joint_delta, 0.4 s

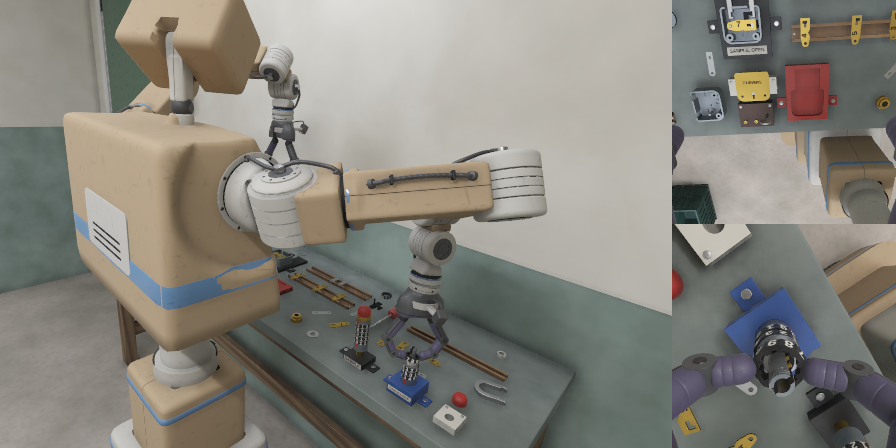R joints 109 49 -125 119 -71 6 11, 292 -352 76, -14 -5 -99, -81 58 8, 26, tips 0 -24 130, 0 18 130. L joints 136 17 -115 87 -84 43 -118, 400 204 327, 0 0 -100, 0 -100 0, 126, tips 0 75 146, 0 -74 147. Torso joints 550. Base. Camera -314 -689 569, 69 65 -32, 70 -71 7

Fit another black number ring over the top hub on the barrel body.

R498503500505501495503485t500503499i500495498 B500500500
